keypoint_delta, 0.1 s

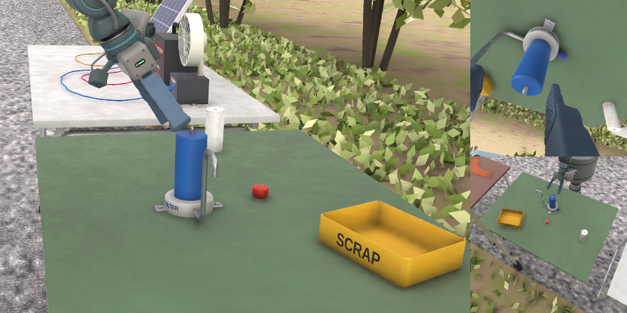R -106 282 1115, 49 84 22, -41 0 91, 80. Camera 1250, 2 30 95, 100 -6 0

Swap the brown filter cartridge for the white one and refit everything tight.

R507510502499500500499500500
